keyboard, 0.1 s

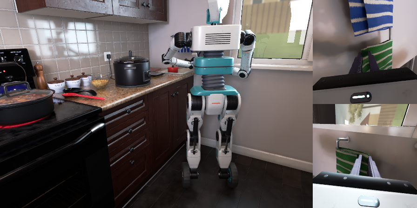R 614 110 2008, 47 -50 73, 27 87 42, 24. L 454 105 2105, 46 -50 73, -27 -87 -42, 24. Base. Camera 1226, -1 31 95, 100 3 0

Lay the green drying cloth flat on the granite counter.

R> x6 L> f1 x6
